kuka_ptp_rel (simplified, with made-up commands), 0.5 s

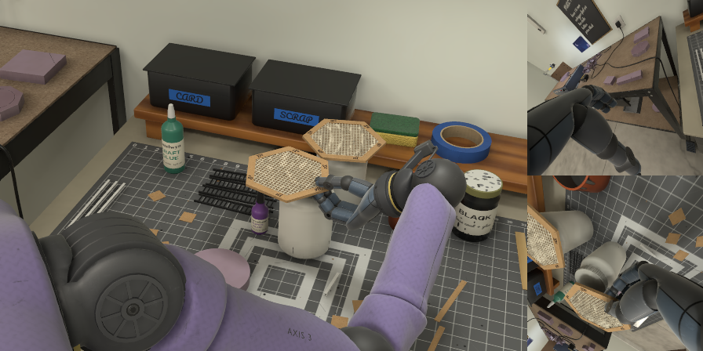R joints -10 46 62 79 92 -94 111, 349 -653 954, 87 50 3, 3 1 -100, 0, tips 17 32 105, 26 47 106, 7 47 106. L joints 98 13 -80 102 56 -97 84, 509 -6 1053, 0 0 -100, -100 0 0, 83, tips 17 11 104, 26 -92 107, 7 -92 107. Torso joints 318. Camera -373 -161 1598, 72 -38 -58, -46 -89 2

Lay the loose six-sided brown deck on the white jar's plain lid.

R: PTP_REL {A1 3.62, A2 4.62, A3 -3.73, A4 -13.14, A5 -0.35, A6 0.64, A7 -7.77}
L: PTP_REL {A1 0.00, A2 0.04, A3 0.01, A4 0.06, A5 0.00, A6 -0.01, A7 0.02}
